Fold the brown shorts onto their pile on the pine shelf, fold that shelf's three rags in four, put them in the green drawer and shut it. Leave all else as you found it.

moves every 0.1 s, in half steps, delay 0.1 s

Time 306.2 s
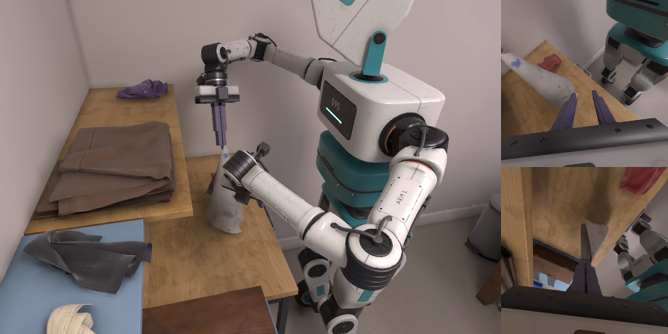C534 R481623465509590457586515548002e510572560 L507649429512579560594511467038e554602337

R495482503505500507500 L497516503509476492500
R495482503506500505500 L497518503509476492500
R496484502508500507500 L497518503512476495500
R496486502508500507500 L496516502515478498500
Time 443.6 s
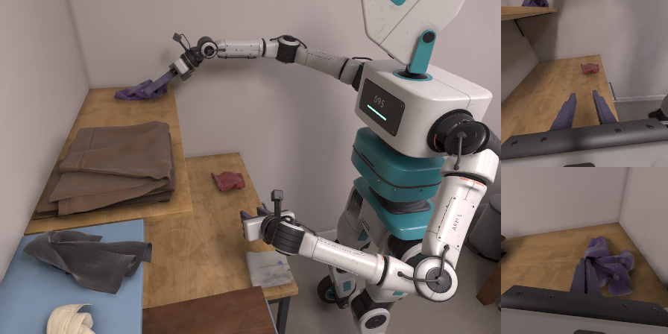C534 R412601526420556477488521597002e538572561 L505661431471547583594500533041e597638357

R532432491512480495500
R532446491514480496500
R532454488515480498500
R533458489517478496500
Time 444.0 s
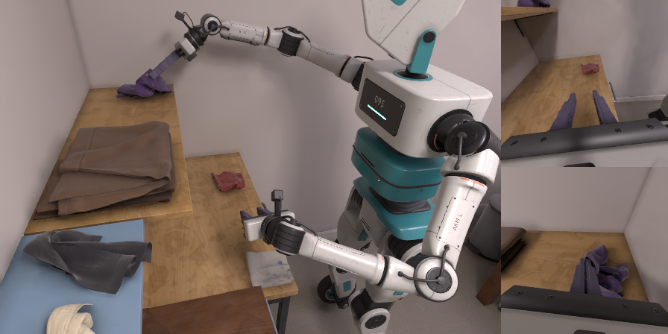C534 R419589524425561472474511596002e540566561 L505661431471547583594500533041e597638357

R535458488515478495500
R533462486515478495500
R533466486517478496500
R536468483517478496500
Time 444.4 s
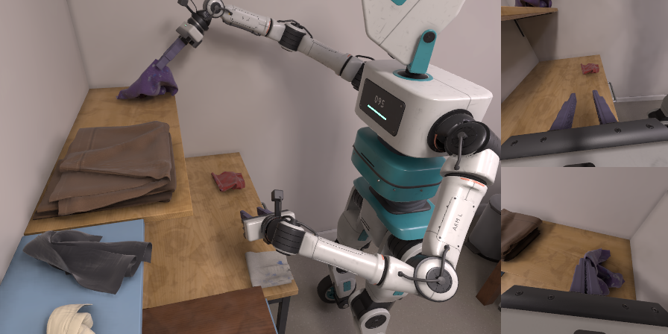C534 R427580521433567468458501591002e540561559 L505661431471547583594500533041e597638357

R537470485514478496500
R537478485514478496500
R537482482517478496500
R538488480517478496500
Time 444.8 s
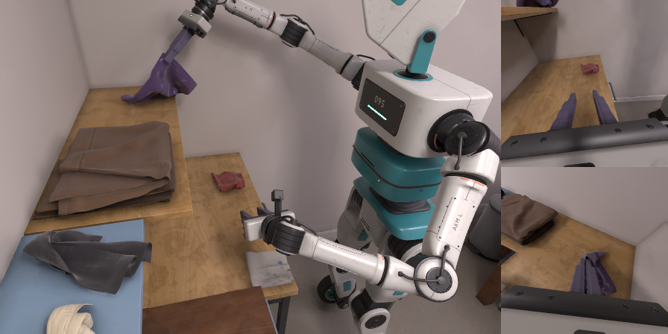C534 R435575518440573466443492582002e541557557 L505661431471547583594500533041e597638357

R541494480517478496500
R543500481515478495500
R545504481515480495500
R548508475515478495500e512488508
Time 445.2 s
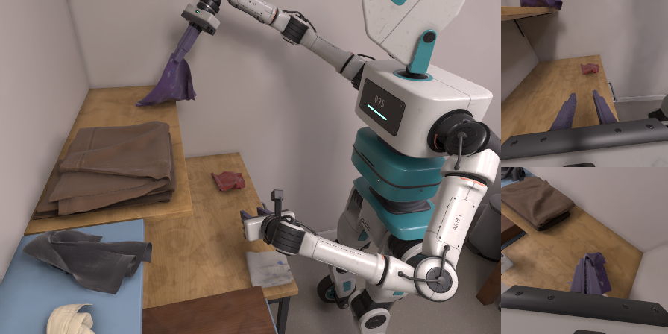C534 R444574513448578466430485570002e543555558 L505661431471547583594500533041e597638357

R549510474517478496500
R551512472517478496500
R553514472515478495500
R555516471515478495500
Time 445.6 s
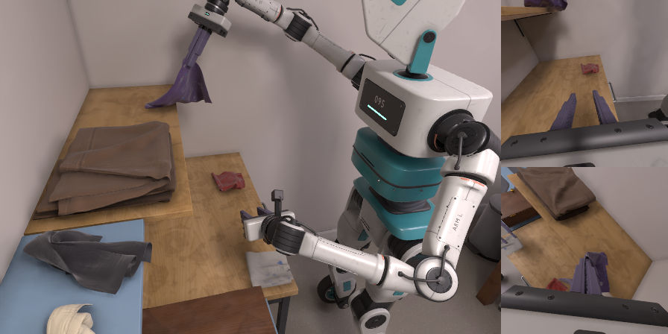C534 R456577507456584468419479555002e545553560 L505661431471547583594500533041e597638357

R553516469515478495500
R550518467515478495500
R550520464515478495500
R549522465517478496500
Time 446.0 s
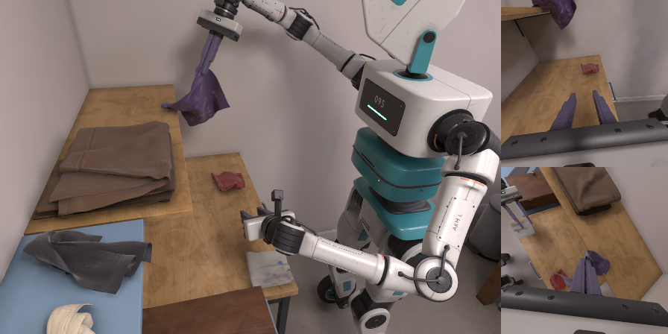C534 R467581500464589472411476538002e545552560 L505661431471547583594500533041e597638357

R547522467517478496500
R544528464515478495500
R543534463515478495500
R543544460514478496500
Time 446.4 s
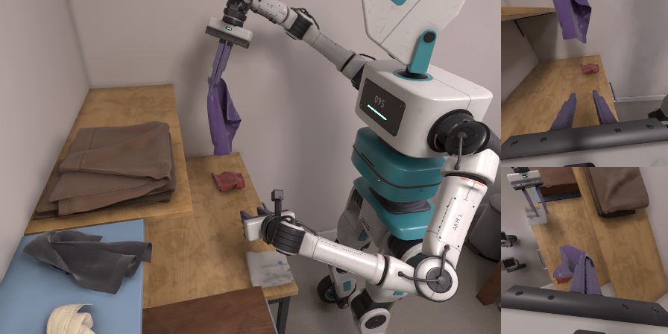C534 R477587492471593478405475520002e544552558 L505661431471547583594500533041e597638357

R541554459514478496500e493500486
R538560459515478495500
R538564459515480495500
R531568464514480496500
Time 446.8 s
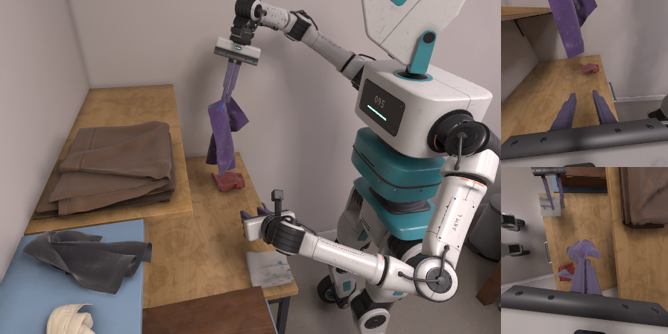C534 R486600483477596485403477501002e542553554 L505661431471547583594500533041e597638357

R526568467514478496500
R519568472514480496500
R515570473513482498500
R511574478511484496500
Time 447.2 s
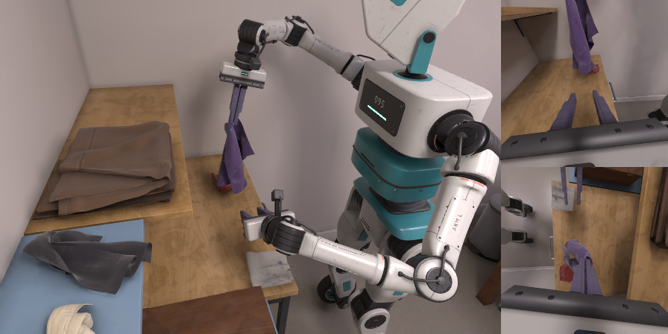C534 R490615476481598492403480484002e538557548 L505661431471547583594500533041e597638357

R509570484511484496500
R505542491507490498500
hold
R500500500
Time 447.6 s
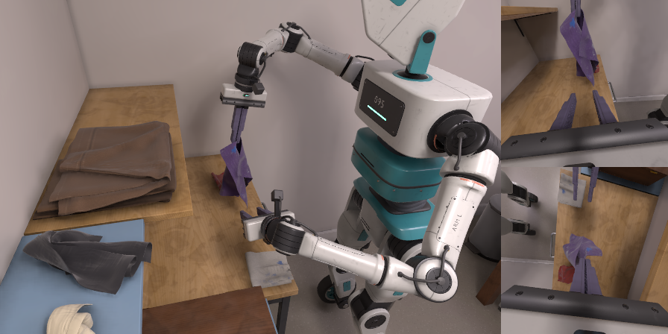C534 R491625474483599496404483476002e535560545 L505661431471547583594500533041e597638357

hold
hold
hold
hold
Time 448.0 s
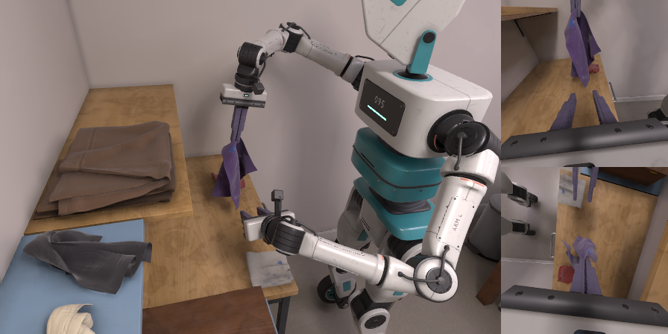C534 R491625474483599496404483476002e535560545 L505661431471547583594500533041e597638357

hold
hold
hold
hold
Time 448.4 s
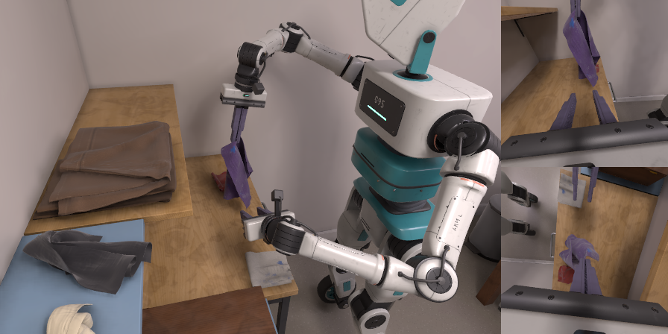C534 R491625474483599496404483476002e535560545 L505661431471547583594500533041e597638357

hold
hold
hold
hold
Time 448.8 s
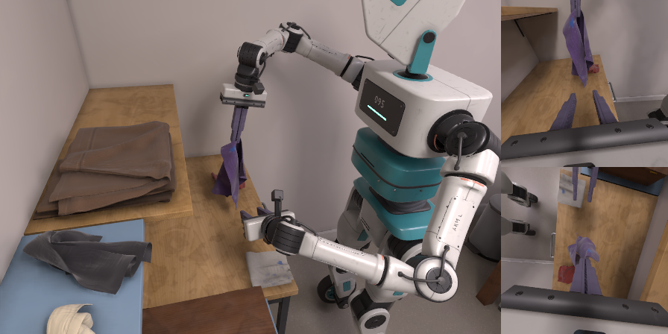C534 R491625474483599496404483476002e535560545 L505661431471547583594500533041e597638357

hold
hold
hold
hold
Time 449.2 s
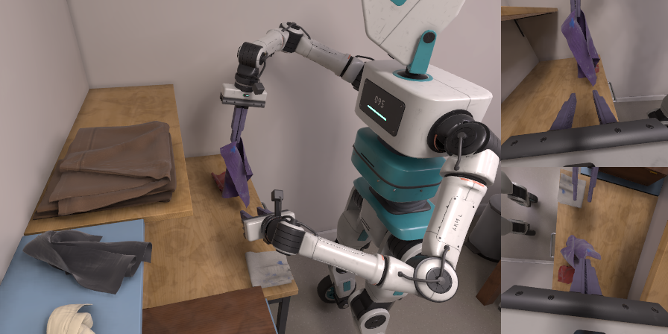C534 R491625474483599496404483476002e535560545 L505661431471547583594500533041e597638357

hold
hold
hold
hold
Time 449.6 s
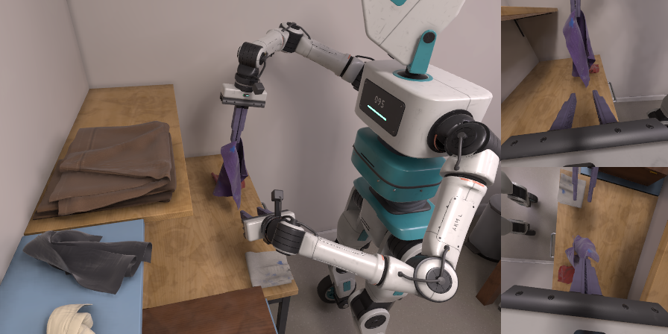C534 R491625474483599496404483476002e535560545 L505661431471547583594500533041e597638357

hold
hold
hold
hold
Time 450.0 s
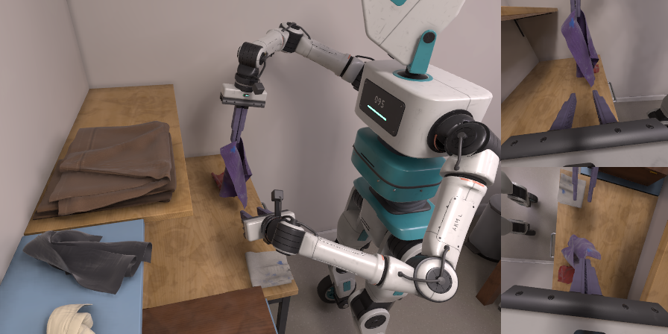C534 R491625474483599496404483476002e535560545 L505661431471547583594500533041e597638357

hold
hold
hold
hold
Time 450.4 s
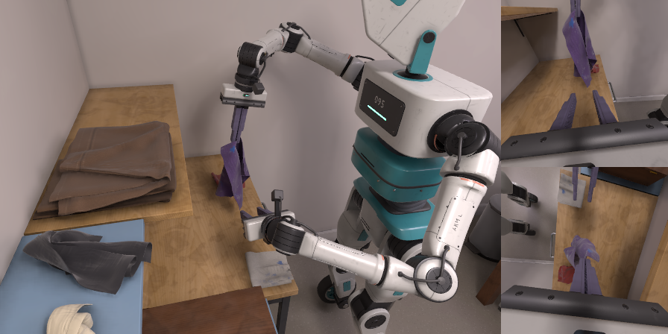C534 R491625474483599496404483476002e535560545 L505661431471547583594500533041e597638357

hold
hold
hold
hold
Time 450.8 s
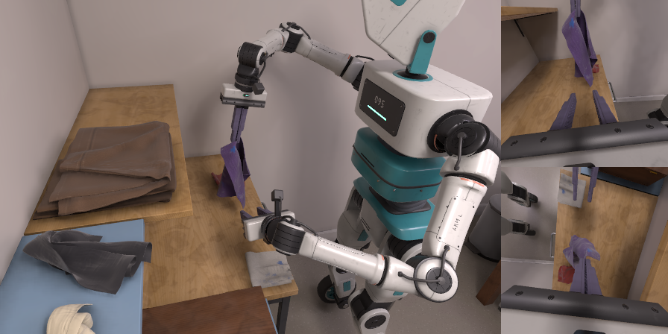C534 R491625474483599496404483476002e535560545 L505661431471547583594500533041e597638357

hold
hold
hold
hold
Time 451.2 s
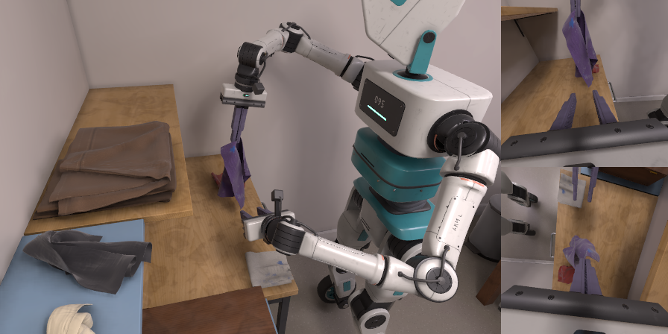C534 R491625474483599496404483476002e535560545 L505661431471547583594500533041e597638357

hold
hold
hold
hold
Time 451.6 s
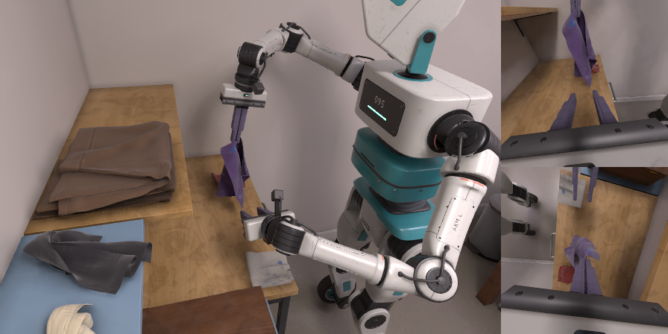C534 R491625474483599496404483476002e535560545 L505661431471547583594500533041e597638357

hold
hold
hold
hold
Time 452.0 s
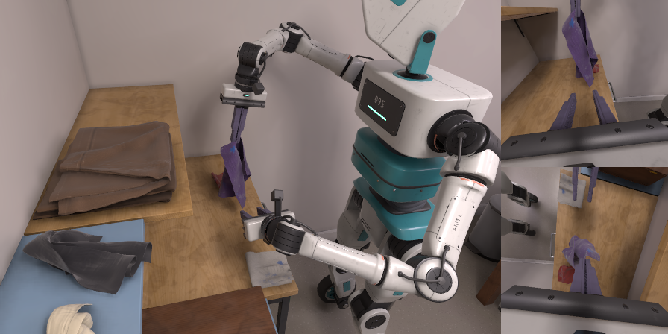C534 R491625474483599496404483476002e535560545 L505661431471547583594500533041e597638357

hold
hold
hold
hold
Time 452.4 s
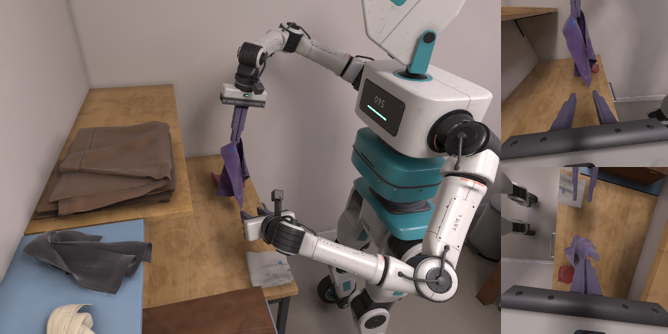C534 R491625474483599496404483476002e535560545 L505661431471547583594500533041e597638357

hold
hold
hold
hold
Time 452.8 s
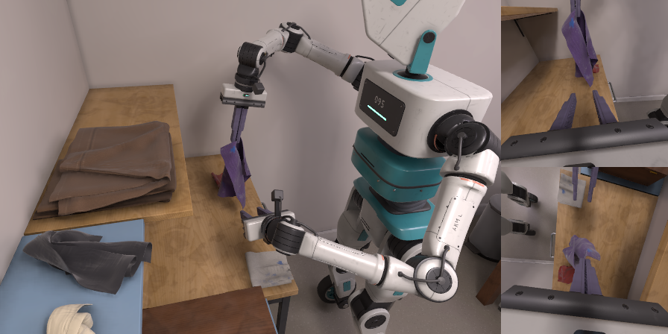C534 R491625474483599496404483476002e535560545 L505661431471547583594500533041e597638357

hold
hold
hold
hold
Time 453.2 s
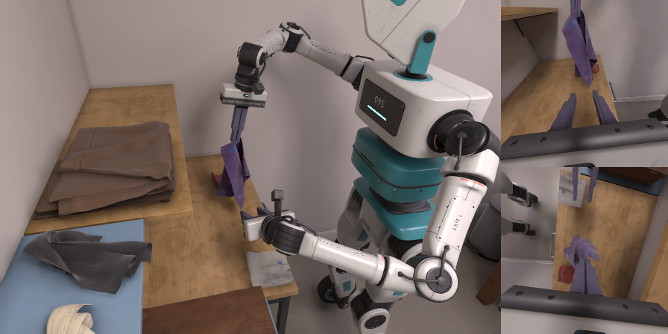C534 R491625474483599496404483476002e535560545 L505661431471547583594500533041e597638357

hold
hold
hold
hold
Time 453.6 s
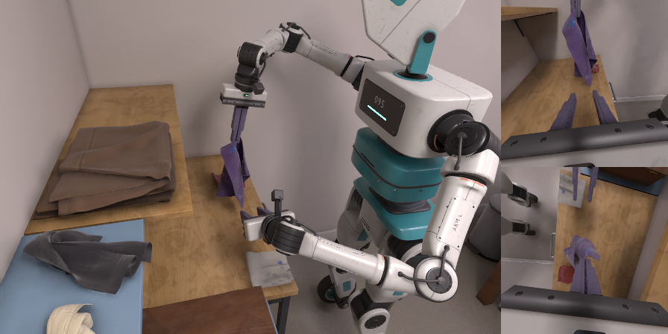C534 R491625474483599496404483476002e535560545 L505661431471547583594500533041e597638357

hold
hold
hold
hold
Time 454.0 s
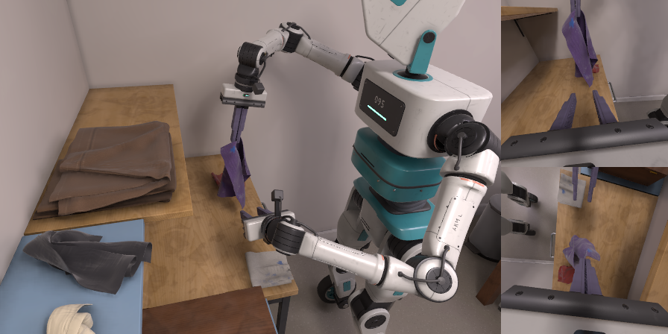C534 R491625474483599496404483476002e535560545 L505661431471547583594500533041e597638357

hold
hold
hold
hold
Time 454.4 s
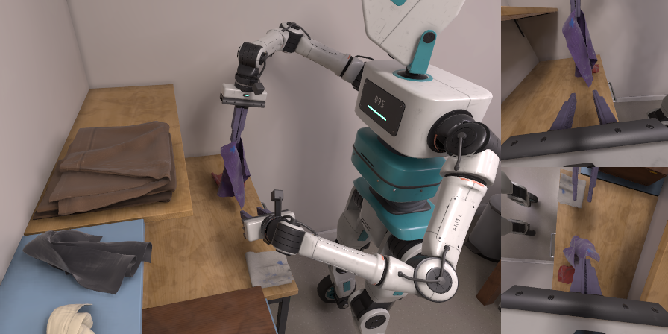C534 R491625474483599496404483476002e535560545 L505661431471547583594500533041e597638357

hold
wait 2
L500496503
L504482514498500499500
L506466527494498498497
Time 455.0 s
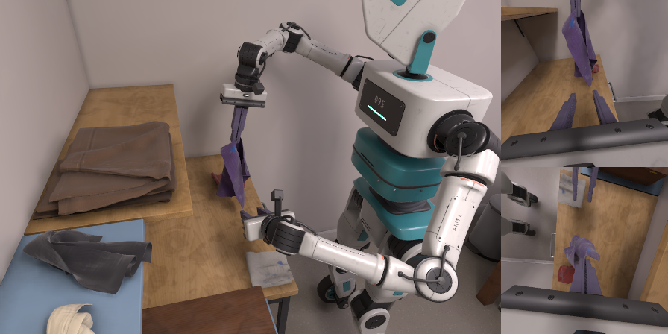C534 R491625474483599496404483476002e535560545 L505660431471548583594500533041e596638357

L504460532493498499500
L501462535494498498500
L500468537494498498500
L498472536494498498500
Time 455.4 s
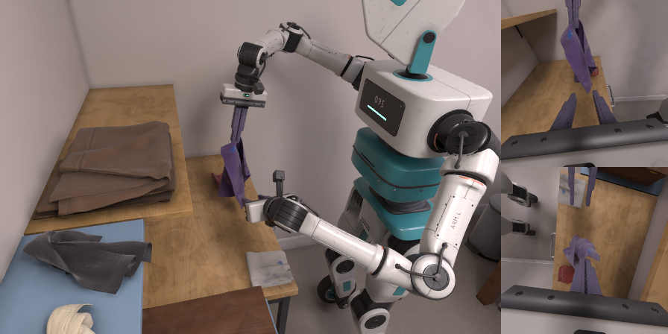C534 R491625474483599496404483476002e535560545 L506652439471552580594500535038e592635356

L497478537494498498500
L496482539494496498500
L496490539493496496500
L494494540494498498497
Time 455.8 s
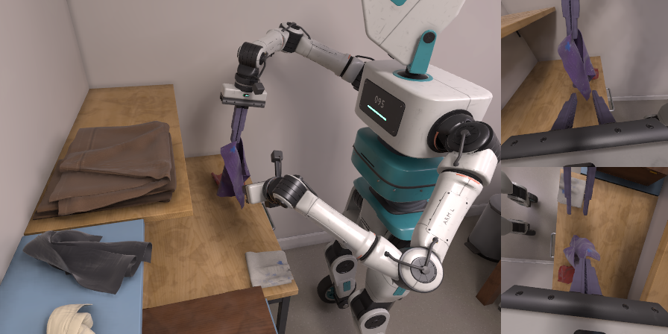C534 R491625474483599496404483476002e535560545 L505648447470557577593500537038e586632359

L491496540496500499500
L487500542498500499496
L486502544
L486506544
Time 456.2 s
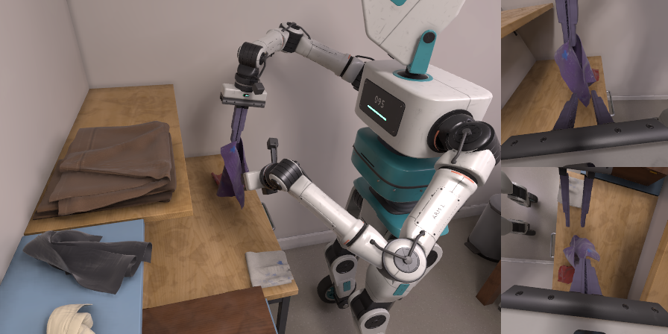C534 R491625474483599496404483476002e535560545 L503647456470559575593499537034e580632365

L485508542
L486510538
L493506523
hold
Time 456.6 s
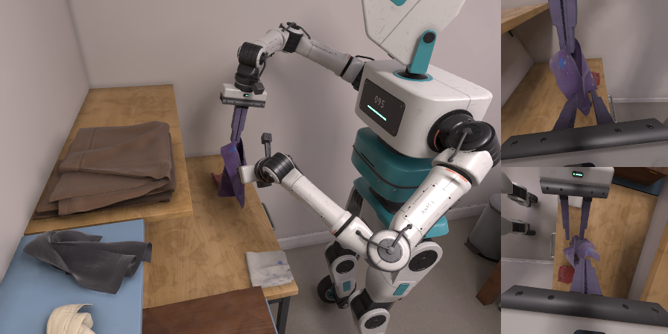C534 R491625474483599496404483476002e535560545 L500649464470559575593499537034e577632370

L500500500
hold
hold
hold
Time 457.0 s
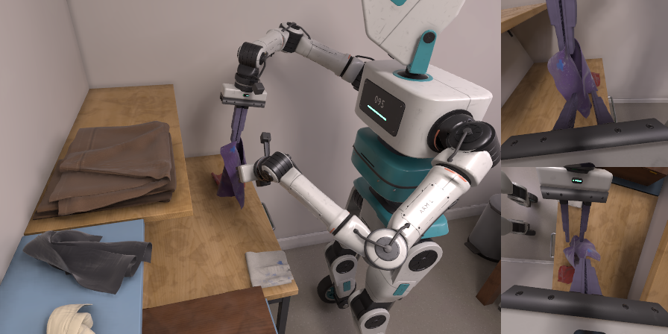C534 R491625474483599496404483476002e535560545 L500649465470559575593500537034e576633371

L500500500500500500492
hold
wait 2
L500500500500500500491
hold
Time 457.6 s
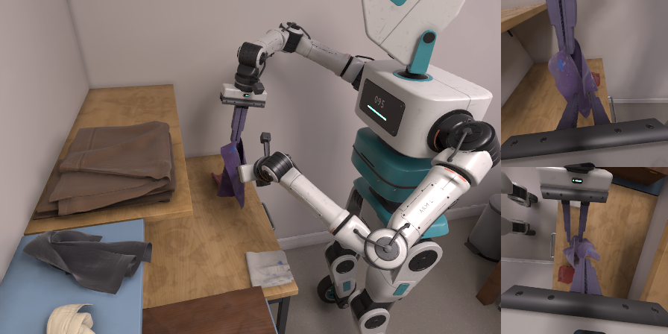C534 R491625474483599496404483476002e535560545 L500649465470559575593500537017e576633371

L502500501500500500492
hold
hold
L500500500500500500492
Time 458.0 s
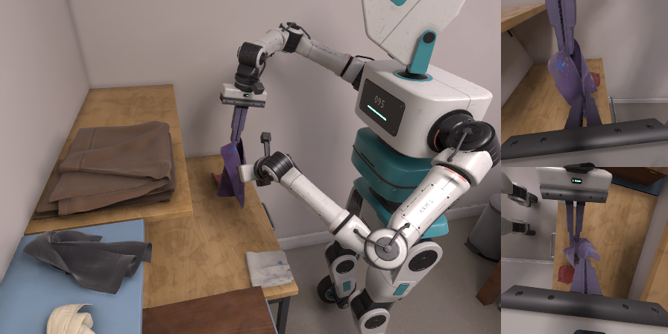C534 R491625474483599496404483476002e535560545 L500649466470559575593500537008e576633371

hold
hold
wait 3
R502502501497516500500 L502498494497500500500
R502502501496530499500 L504498490492500501500
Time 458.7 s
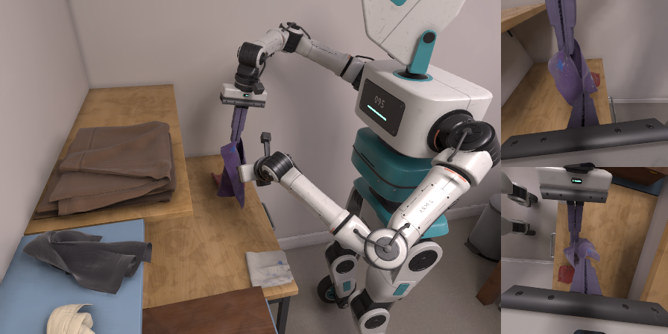C534 R492625474483598496403483481002e535560545 L500649465470560574593500537002e576632371

R502500501494536498500e504490501 L505498488492500501500
R502502501493536499500 L504498490493502499500
R503502500493536499500 L504498490491502498500
R502502501494538498500 L505498488490500499500
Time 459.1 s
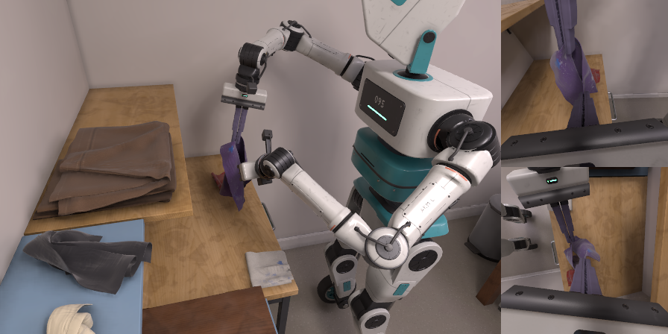C534 R492626474483598496402483509002e536559545 L501649463471565571593502537002e575630369

R502502501494538498500 L503496487492500501500
R502502501493536499500 L505496485493502499500
R502502501493536499500 L505498485491502498500
R502502501494536498500 L505498485490502499500
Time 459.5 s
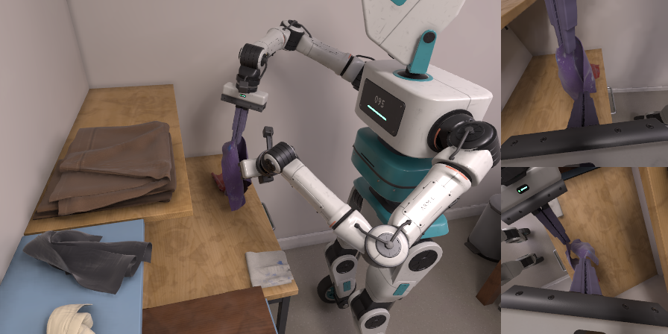C534 R492626475483598495408486537002e536558546 L502648460472569567593504536002e574627368

R502502501494536498500 L503498484490500499500
R502502501493536499500 L503498484493500499500
R503502503493536499500 L505496485493502499500
R503502503494536498500 L505496485490502499500
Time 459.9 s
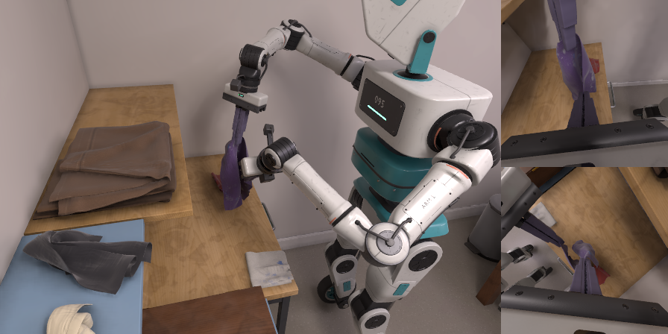C534 R493627475483598495422489561002e536558546 L503647456472573562594506535002e573625367

R503502500494536498500e504488495 L505496485490500499500
R503502500496536499500 L503496487493500499500
R502500501494536500500 L503496487493502499500
R502502501493536499500 L503496487490502499500
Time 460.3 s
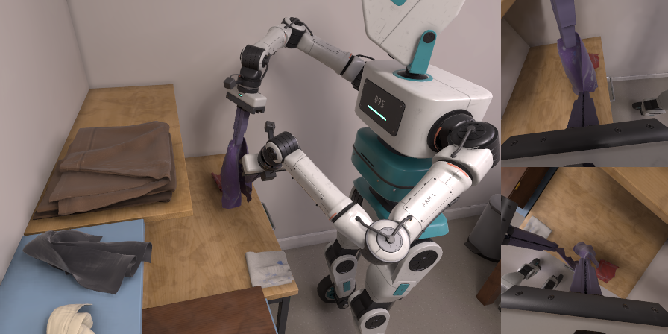C534 R493627475483598496442493581002e537556546 L504646453473577558594507534002e572622366

R502502501494536498500 L503494487490500499500
R503502503494536498500 L503494487492500501500
R503502503494538498500 L505496485493502499500
R503504503493538499500 L503494487493502499500
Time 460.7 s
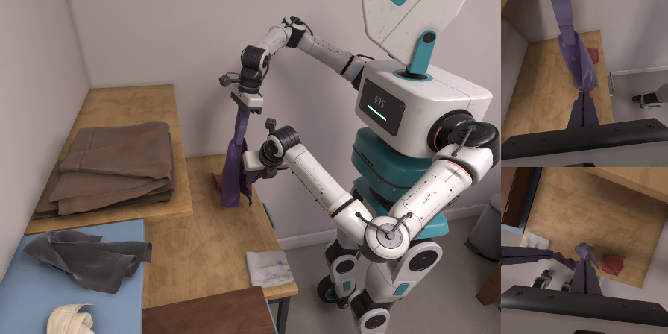C534 R494627476483599496467498594002e537556546 L504645450474581552594509533002e571619365

R502504501493536499500 L503492487490500499500
R502502501494536498500 L503492487490500499500
R503502500494536498500 L504492490492502501500
R503504500494536498500 L504494490493502499500
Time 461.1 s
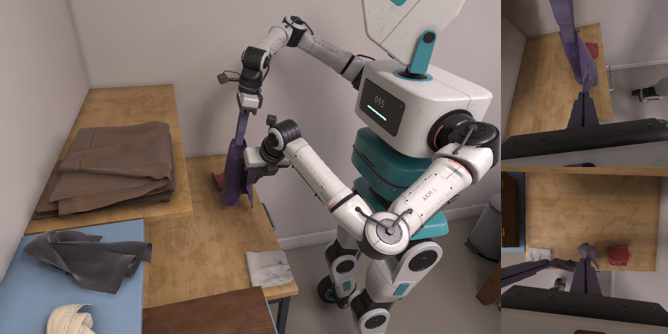C534 R494628476483598496494503600002e538555546 L505644447474584547594511531002e569616365

R503504503493536499500 L504492490491500498500
R503502503493536499500 L502492489490500499500
R503502503494536498500 L504492490490502499500
R504504501494536498500e504490498 L504492490493502499500
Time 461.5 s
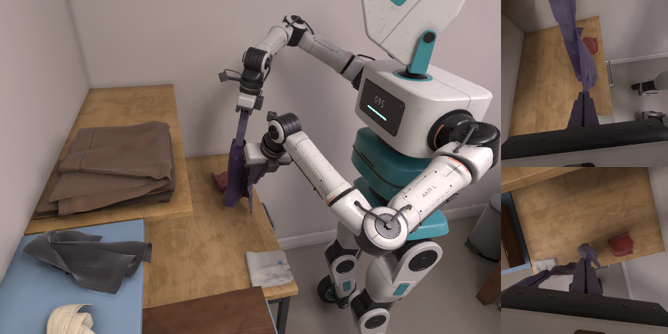C534 R495629476483598495522508597002e538555547 L506642445475588541595512530002e568613365

R503504503496536499500 L504492490493500499500
R503502503496536499500 L504490490492500501500
R503502503493536499500 L502490491490502499500
R503504503493536499500 L502490491490502499500
